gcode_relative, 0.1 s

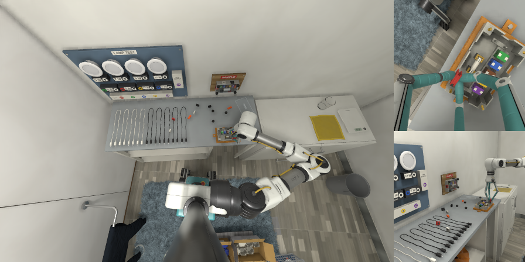R 436 -229 66, -2 0 -100, 99 16 -2, 5, tips 0 -14 199, 3 4 199, -7 4 198. Base. Camera 107 3 1041, 34 4 -94, 10 -99 0

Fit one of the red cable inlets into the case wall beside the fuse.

G91 G1 X0.0 Y0.2 Z-0.5 A0.0 B0.3 C0.5 S0.0
